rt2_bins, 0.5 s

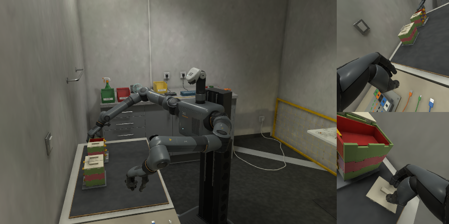R 555 -616 876, -1 0 -100, 100 -4 -1, 29, tips 16 24 124, 26 69 125, 6 69 125, -13 40 66. L 704 303 1029, 3 -11 -99, -50 86 -11, 18, tips 17 -29 123, 25 -64 125, 6 -64 125, -13 -40 67. Base. Camera 1179 1187 1681, -57 -77 -29, -80 59 -1

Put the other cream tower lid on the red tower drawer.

0 127 128 112 128 128 128 213 128 134 128 128 122 128 128 122 128 128 128 128 128 128 128 128 128 128 205 128 128 128 128 128 128 128 128 128 128 128 128 128 128 128
